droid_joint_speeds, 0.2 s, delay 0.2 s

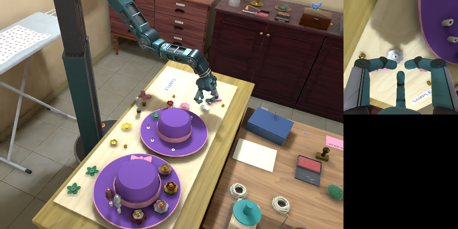R joints 41 41 57 14 -61 157, 532 -365 64, -1 0 -100, -93 36 1, 20, tips 0 -18 136, 16 9 136, -16 9 136. Torso joints 774. Base. Camera 211 -1465 1001, 11 73 -68, 99 -10 5

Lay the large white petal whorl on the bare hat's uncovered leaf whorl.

[-0.01, 0.02, -0.07, 0.00, 0.05, -0.01, 0.87, 0.000, 0.000, 0.000, 0.000, 0.000, 0.000, 0.000, 0.000, 0.000, 0.000, 0.000, 0.000, 0.00]
